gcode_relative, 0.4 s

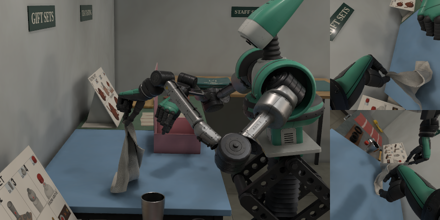R 423 -9 177, 30 4 -95, 33 93 15, 13, tips 15 27 124, 15 68 125, 6 43 74, -10 40 66, -21 39 59. L 560 133 251, 37 3 -93, -62 76 -22, 0, tips 16 -38 125, 16 -53 126, 6 -45 64, -10 -43 57, -22 -41 52. Base. Camera 408 1597 644, 1 -97 -23, -100 -2 2

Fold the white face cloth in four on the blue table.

T1 G91 G1 X-3.1 Y31.3 Z-2.6 A-4.6 B-11.6 C17.6 S15.6
T2 G91 G1 X-46.3 Y36.7 Z43.4 A6.8 B-6.1 C-24.3 S0.0
T2 M100 (thumb) 0.1 -1.7 -0.1
T2 M100 (index) 0.4 1.4 -0.3
T2 M100 (ring) 0.0 -0.3 -0.9
